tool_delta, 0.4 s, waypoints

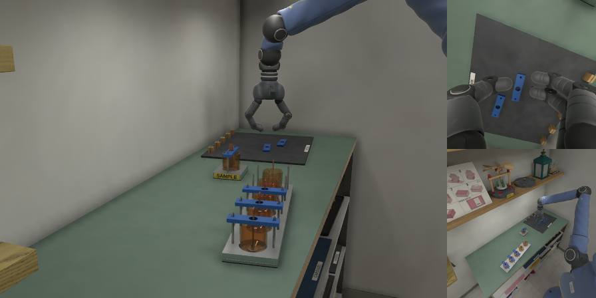R 158 321 1503, 0 100 -1, -100 0 -1, 32, tips 0 -28 159, 15 26 160, -15 26 160. Base. Camera 415, 0 25 97, 100 0 0

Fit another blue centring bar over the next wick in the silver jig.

R436494547501499520501t500500500i500500500m500500500 B500500500
